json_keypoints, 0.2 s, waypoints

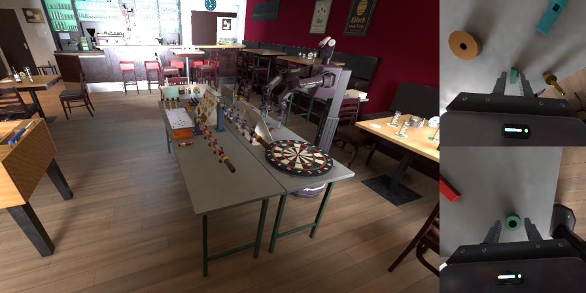R 513 -151 27, 0 0 -100, -87 -49 0, 50. L 373 96 26, 0 0 -100, -22 -98 0, 27. Base. Camera 688 2049 852, 12 -86 -50, -99 -15 2
{"right": {"points": [512.7, -151.0, 146.5, 543.8, -134.3, 26.6, 482.4, -168.3, 26.5]}, "left": {"points": [373.3, 96.7, 146.2, 368.1, 73.6, 26.2, 378.3, 119.2, 26.1]}, "base": [0.0, 0.0, 0.000]}

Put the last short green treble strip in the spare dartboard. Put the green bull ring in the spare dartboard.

{"right": {"points": [512.7, -151.2, 146.6, 526.2, -143.2, 26.7, 499.8, -157.8, 26.5]}, "left": {"points": [373.2, 96.5, 146.3, 370.8, 86.4, 26.3, 375.2, 105.9, 26.3]}, "base": [0.3, -0.5, 0.000]}
